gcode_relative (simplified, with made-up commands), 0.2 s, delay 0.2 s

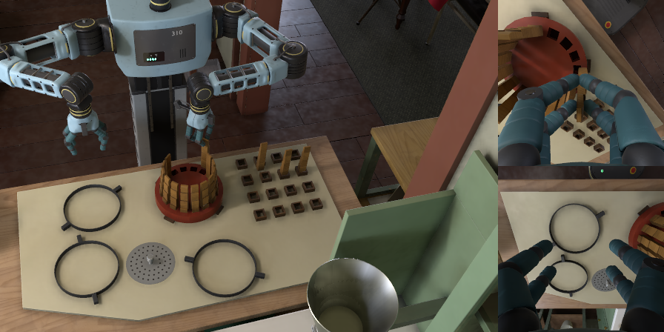R 393 -291 1139, 0 0 -100, 0 100 0, 65, tips 19 -40 131, 19 40 131, -19 41 131, -19 -40 131. L 368 54 1059, 0 0 -100, -72 70 0, 0, tips 19 5 130, 19 -9 130, -19 -11 131, -19 10 131. Base. Camera 1637 -260 2455, -61 24 -76, 28 96 7

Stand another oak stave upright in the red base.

T1 G91 G1 X0.0 Y-0.4 Z-0.1 A0.0 B0.0 C0.0 S64.1
T2 G91 G1 X1.1 Y-0.4 Z-1.5
